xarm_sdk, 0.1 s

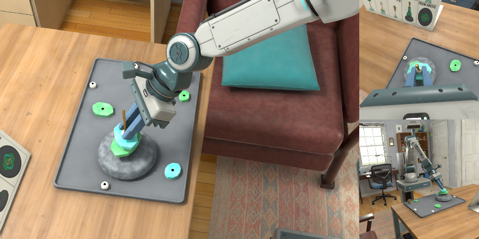R 697 -2 983, 50 29 -82, 50 -86 0, 15. Camera 526 542 1747, 7 -61 -79, -98 -17 4
arm.set_servo_cartesian([696.7, -1.9, 983.3, 179.7, -34.9, 30.5])
arm.set_gripper_position(116)

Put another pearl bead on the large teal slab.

arm.set_servo_cartesian([696.8, -1.9, 983.6, 179.7, -34.9, 30.5])
arm.set_gripper_position(194)
